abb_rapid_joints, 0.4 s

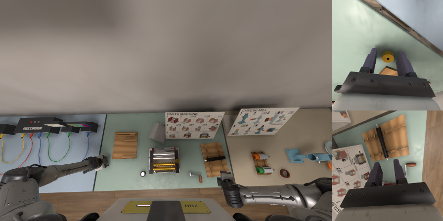R joints 18 68 -111 130 -15 -80 14, 89 -351 1105, 27 -28 -92, -96 -2 -28, 30. L joints 20 58 -104 72 33 -15 -3, 151 486 902, 0 0 -100, 93 37 0, 50. Torso joints 752. Base. Head 0 69. Camera 216 0 1876, 36 0 -93, 0 -100 0
T_ROB_R: MoveAbsJ [17.9,68.1,-110.5,130.4,-15.0,-80.2,14.0], vmax, fine, tool0;
T_ROB_R: g_MoveTo 30.1;
T_ROB_L: MoveAbsJ [20.2,57.7,-104.1,72.3,33.2,-14.9,-3.1], vmax, fine, tool0;
T_ROB_L: g_MoveTo 50.4;
Set_torso [752.4];
Set_base [0.0,0.0,0.0];
Set_head [0.1,68.7];

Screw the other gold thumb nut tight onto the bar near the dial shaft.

T_ROB_L: MoveAbsJ [20.1,56.7,-104.4,70.8,33.7,-14.3,-3.4], vmax, fine, tool0;
T_ROB_L: g_MoveTo 10.4;
Set_head [0.3,68.7];
